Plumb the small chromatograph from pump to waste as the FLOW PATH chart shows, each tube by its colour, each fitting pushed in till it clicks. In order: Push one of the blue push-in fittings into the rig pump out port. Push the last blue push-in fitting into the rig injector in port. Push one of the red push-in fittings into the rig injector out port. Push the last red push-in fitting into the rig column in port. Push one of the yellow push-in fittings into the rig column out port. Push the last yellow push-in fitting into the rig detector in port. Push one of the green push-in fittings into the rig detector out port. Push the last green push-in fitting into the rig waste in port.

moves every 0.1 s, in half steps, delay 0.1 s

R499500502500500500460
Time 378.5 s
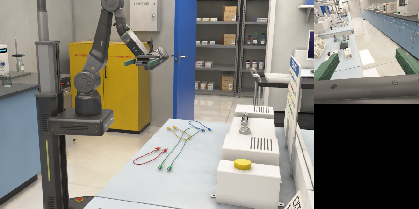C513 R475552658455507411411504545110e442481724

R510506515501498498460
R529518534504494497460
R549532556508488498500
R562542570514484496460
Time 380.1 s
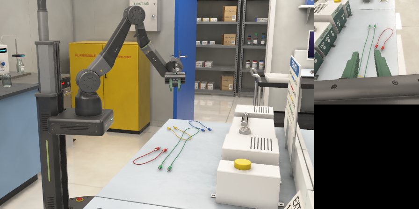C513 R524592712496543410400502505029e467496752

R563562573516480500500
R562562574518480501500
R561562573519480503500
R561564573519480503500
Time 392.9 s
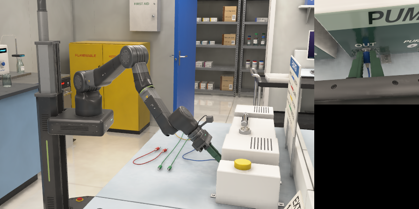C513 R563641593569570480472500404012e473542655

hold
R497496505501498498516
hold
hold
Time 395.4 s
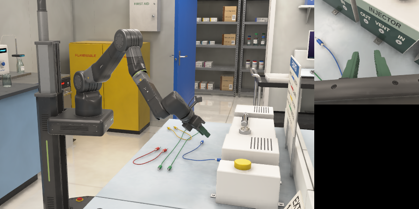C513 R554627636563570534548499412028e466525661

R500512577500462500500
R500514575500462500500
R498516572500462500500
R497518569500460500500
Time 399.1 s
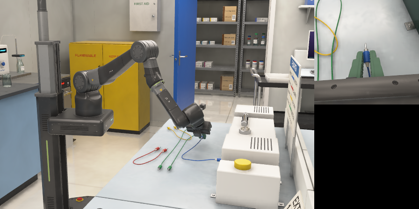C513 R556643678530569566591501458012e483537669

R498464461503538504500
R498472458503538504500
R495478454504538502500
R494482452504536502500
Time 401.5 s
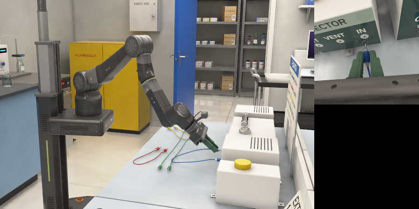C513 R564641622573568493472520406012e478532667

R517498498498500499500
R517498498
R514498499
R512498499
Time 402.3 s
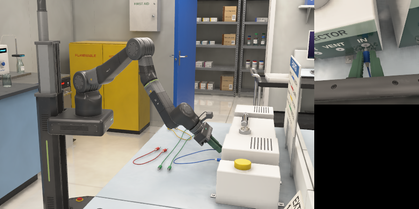C513 R569641621573568493472519406012e479535666

R523498494
hold
hold
hold
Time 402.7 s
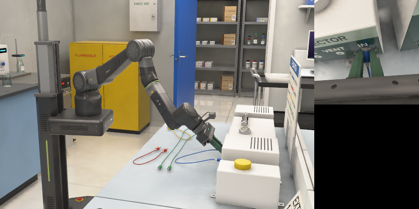C513 R571641620572569493473519406012e480537665

R508496498
R503496499
R499496502
R496496503
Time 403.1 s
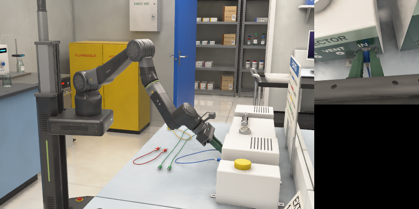C513 R571641620572569493473519406012e480536666

R495496502
hold
hold
R496496503500500500516
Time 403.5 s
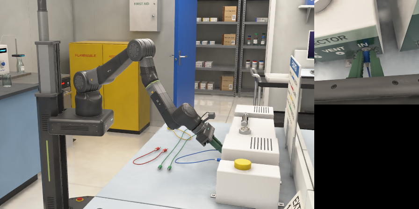C513 R571641620573568493473519406012e480536666

hold
hold
R495496502
hold
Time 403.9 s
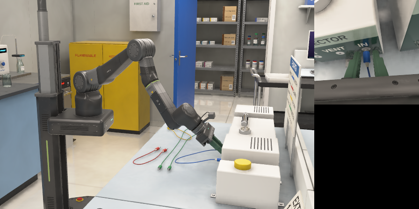C513 R571641620573568493473519406028e480536666

hold
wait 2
R479478509
R458458514499496502500
R444450520497484501500
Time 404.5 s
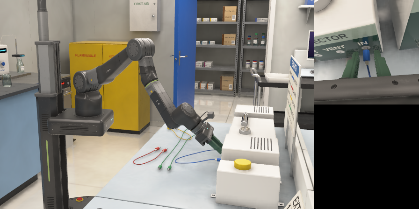C513 R569639621573568493473519406028e479534666

R438458523496472500500
R437466525496466500500
R438472526495464502500
R438480526495462502500
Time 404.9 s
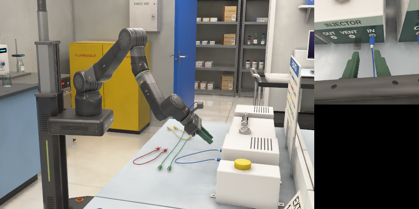C513 R557630625573568503489516402028e469523665

R437486525496462500500
R435492524496462500500
R434496526496462500500
R434500526496462500500
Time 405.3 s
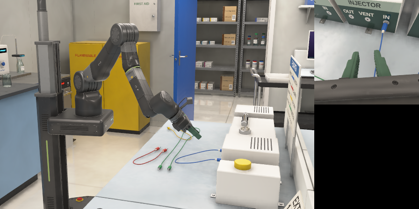C513 R543627630569569520516512402028e461519662

R434502526496464500500
R435506524496464500500
R435510524496462498500
R436516522495462497500
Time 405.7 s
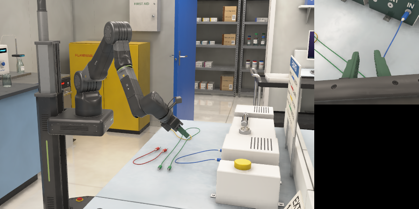C513 R529628635562570535542508410028e454517658

R439518521495462497500
R441520521496462498500
R444522520496464498500
R447524519496464498500
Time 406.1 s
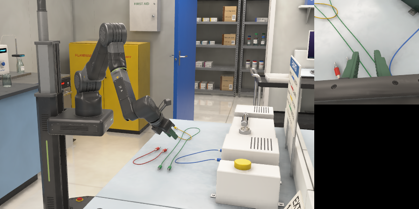C513 R516632639552570549566504425028e449519654

R451526519496466498500
R460526515497472496500
R469522511499480497500
R483512507498488499500
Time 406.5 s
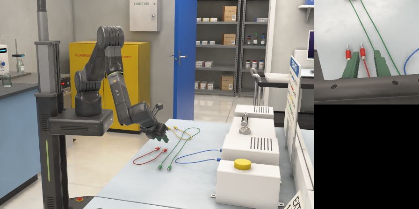C513 R506638643541571558582500443028e447523650

hold
hold
hold
R508512515
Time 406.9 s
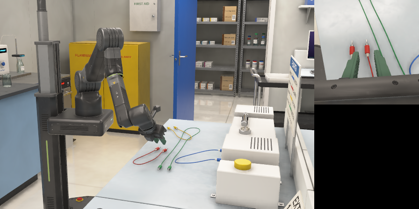C513 R504639643538571560585499447028e447524649

R518526530
R520536534
R516538529
R510532519
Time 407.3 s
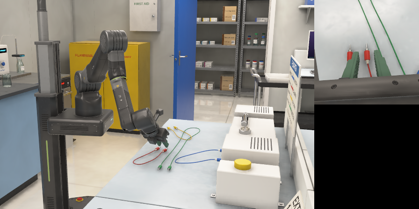C513 R507645649538571560585500447028e451526649

R505526512500502500500
R502518505
R499512502
R499506502
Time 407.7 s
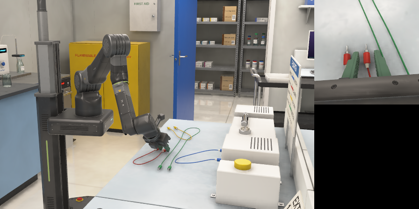C513 R509651651538571560584500446028e454530648

hold
hold
R499500502500500500472
hold
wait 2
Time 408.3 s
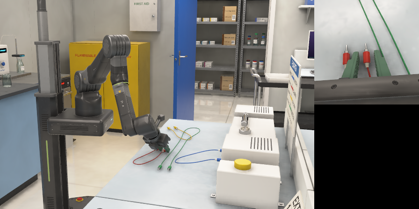C513 R509651650538571560584500446023e454531648

hold
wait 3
R507472504
R520448506500504500500
R531438505501518503500
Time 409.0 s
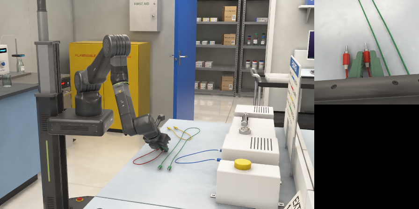C513 R509650651538571560584500446012e454530649

R536444506503530504500
R540454506504536502500
R543462505504538502500
R547470505504536502500
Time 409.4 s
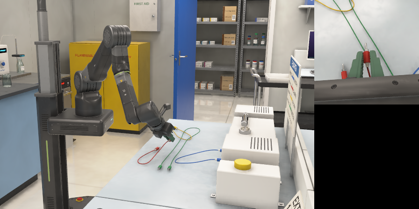C513 R517638651547571553573503431012e454520656

R549476506504536502500
R552484505504536502500
R554488504504536502500
R556492505504538500500
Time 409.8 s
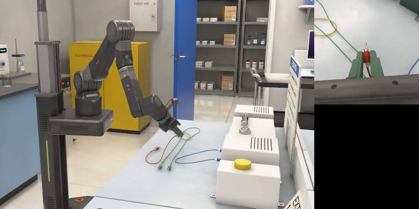C513 R528633652559570540551506414012e458516663

R556496505504538500500
R559500504504536502500
R560504503504536502500
R561508501504536500500
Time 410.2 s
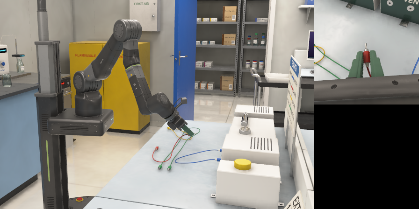C513 R541632653567570526526511404012e466515670

R564510500504536500500
R564514498506538501500
R564516496504538500500
R563518493504536500500
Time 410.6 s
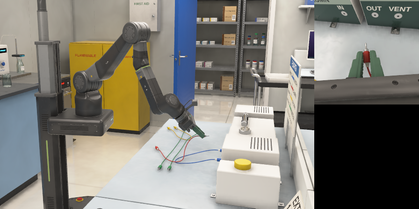C513 R555635653571570510499515401012e476518678

R564518491504534500500
R558516490503526499500
R548514492501516498500
R528506495
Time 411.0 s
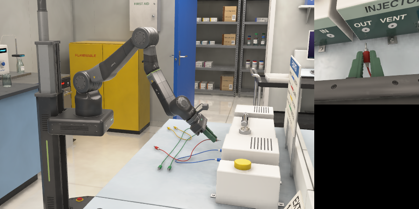C513 R568640651571570495475519405012e485524685

hold
R499496502
hold
hold
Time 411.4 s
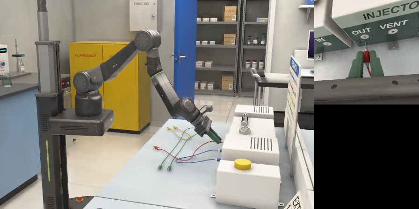C513 R572641650572569493472519406012e487526686

R507500499
R516500500
R517500498
R513498498
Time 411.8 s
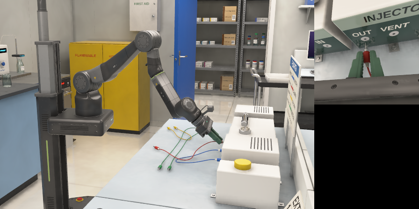C513 R574641650572569493473519406012e488527686

R511496497
R510498498
R513498498
R518498496
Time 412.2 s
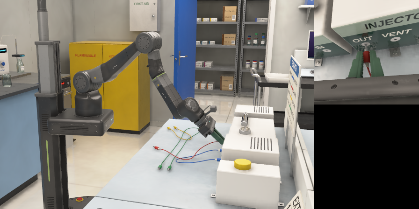C513 R577641649572570493473519406012e488529685

R521500495
R521500495
R521500495
hold
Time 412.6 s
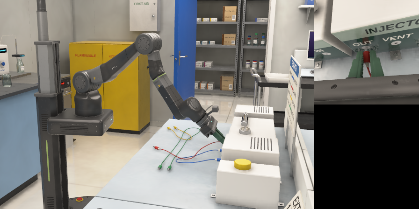C513 R579641648571570494473519406012e489530684

hold
R507500499
R504498500
R499498502
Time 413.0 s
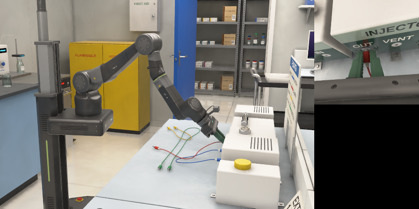C513 R579641648571570494473519406012e489531684

R495498504
R494498503
hold
hold
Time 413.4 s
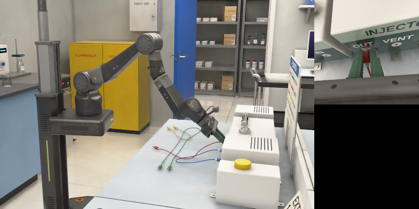C513 R579641648572569493472519406012e489530685

R495498504499500502516
hold
hold
hold
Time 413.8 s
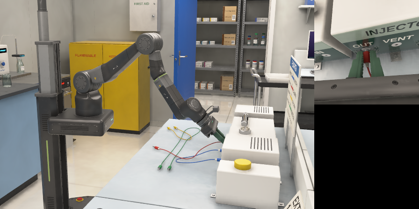C513 R579641648571570493472519406021e489530685

R497498501
hold
hold
hold
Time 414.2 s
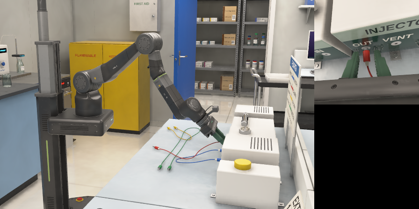C513 R579641648571570493472519406028e489530685

R478478507502500501500
R458460511503504504500
R454460509503514511500
R463476505504526518500
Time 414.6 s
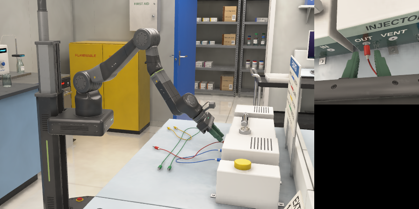C513 R573636650570571492469520407028e486525686

R470484500502532517500
R474488497501534512500
R482492499499526506500
R488494501498518504500
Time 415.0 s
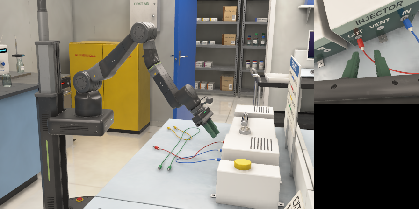C513 R567633649558578479447517417028e482517690

R489496499498514504500e507494522
R491496500499512502500e508496523
R490496502499512502500e502496505
R487496502498514504500e490498490
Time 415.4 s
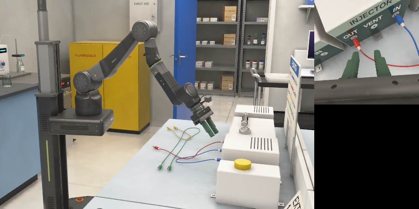C513 R566632649554579472438515423028e483516694

R482494499495524502500e491494495
R476492498496532500500
R473490499496536500500
R474488497494538499500
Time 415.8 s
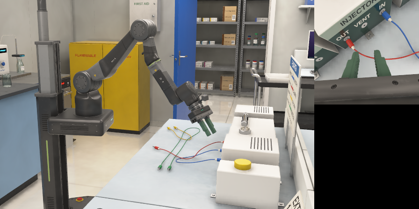C513 R562631648547579460424512436028e482514694

R471492498494538499500
R470492497495538497500
R470492497495538497500
R469492499495538497500
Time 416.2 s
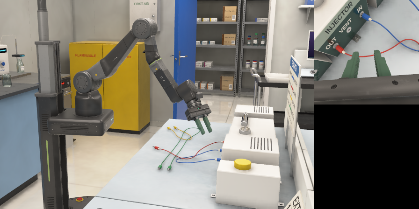C513 R556629647534576445409511459028e483513700

R469492499495538497500
R469492499494538499500
R469494499496538500500
R466496500497538501500
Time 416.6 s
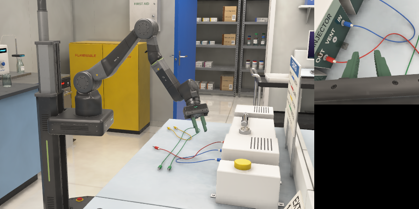C513 R549627647518574435402512486028e485513705

R466498500498538499500
R468496501500538500500
R468496501501540503500
R468498501501540503500
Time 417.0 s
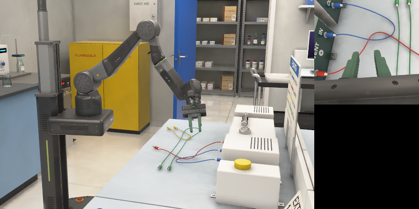C513 R542627646499573432402512514028e487515708

R467500503501538503500
R467500503501538503500
R467500503502538501500
R470500502502538501500
